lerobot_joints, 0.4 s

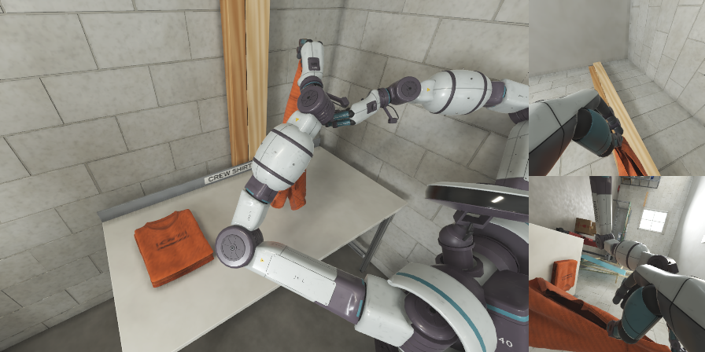R joints 8 136 54 114 -14 20 73, 653 11 636, 84 39 -38, -42 91 1, 35, tips 21 31 153, 30 86 154, 6 86 154. L joints 121 36 -39 109 27 -50 49, 756 71 820, 89 -42 -20, -18 8 -98, 0, tips 22 -53 151, 29 -68 154, 6 -66 153. Torso joints 389. Base. Camera 83 660 1004, 66 -43 -61, -53 -84 2
{"right_j1.pos": 7.5, "right_j2.pos": 136.3, "right_j3.pos": 53.8, "right_j4.pos": 113.5, "right_j5.pos": -13.9, "right_j6.pos": 19.6, "right_j7.pos": 72.9, "right_grip.pos": 30, "right_thumb_x.pos": 21.5, "right_thumb_y.pos": 30.6, "right_thumb_z.pos": 153.1, "right_index_x.pos": 29.7, "right_index_y.pos": 86.1, "right_index_z.pos": 154.2, "right_middle_x.pos": 5.9, "right_middle_y.pos": 86.4, "right_middle_z.pos": 154.4, "left_j1.pos": 120.8, "left_j2.pos": 36.1, "left_j3.pos": -38.8, "left_j4.pos": 109.5, "left_j5.pos": 26.7, "left_j6.pos": -50.4, "left_j7.pos": 48.7, "left_grip.pos": 0, "left_thumb_x.pos": 21.7, "left_thumb_y.pos": -53.0, "left_thumb_z.pos": 151.0, "left_index_x.pos": 29.4, "left_index_y.pos": -68.0, "left_index_z.pos": 154.1, "left_middle_x.pos": 5.6, "left_middle_y.pos": -66.5, "left_middle_z.pos": 153.0, "t1.pos": 388.8, "forward.pos": 0.0, "left.pos": 0.0, "turn_left.pos": 0.0}

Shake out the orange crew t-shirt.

{"right_j1.pos": 7.2, "right_j2.pos": 136.2, "right_j3.pos": 54.0, "right_j4.pos": 113.7, "right_j5.pos": -14.5, "right_j6.pos": 19.4, "right_j7.pos": 71.8, "right_grip.pos": 30, "right_thumb_x.pos": 21.6, "right_thumb_y.pos": 29.4, "right_thumb_z.pos": 153.1, "right_index_x.pos": 29.7, "right_index_y.pos": 86.0, "right_index_z.pos": 154.3, "right_middle_x.pos": 5.9, "right_middle_y.pos": 86.8, "right_middle_z.pos": 154.4, "left_j1.pos": 120.7, "left_j2.pos": 36.1, "left_j3.pos": -38.8, "left_j4.pos": 109.5, "left_j5.pos": 26.7, "left_j6.pos": -50.4, "left_j7.pos": 48.7, "left_grip.pos": 0, "left_thumb_x.pos": 24.3, "left_thumb_y.pos": -70.1, "left_thumb_z.pos": 143.7, "left_index_x.pos": 29.3, "left_index_y.pos": -54.2, "left_index_z.pos": 148.3, "left_middle_x.pos": 6.1, "left_middle_y.pos": -61.6, "left_middle_z.pos": 150.7, "t1.pos": 388.9, "forward.pos": 0.1, "left.pos": 0.1, "turn_left.pos": 0.0}
